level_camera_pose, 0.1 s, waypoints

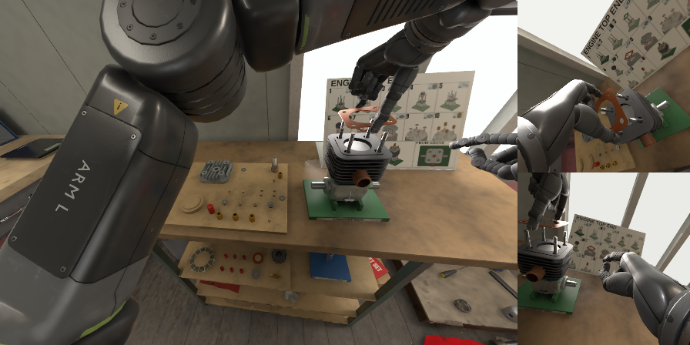R 358 230 232, -32 82 47, 30 -38 87, 0, tips 33 78 94, 29 110 121, 5 40 64, -10 38 59, -22 37 55. L 207 150 346, -24 97 2, -10 0 -100, 58, tips 15 5 125, 15 -93 126, 6 -44 67, -10 -42 60, -22 -40 54. Base. Head 25 30. Camera 409, -5 64 77, 100 8 0
R589558308468582547530462587000t500500500i500500500m500500500r500500500l500500500 L552538337476597502490500400058t500500500i500500500m500500500r500500500l500500500 B500500500 E500500

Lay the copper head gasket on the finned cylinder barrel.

Rt500501500m500500501r500499500 L552543336470595501490498400044t500496501i500503500r500500501l501500500 E495500
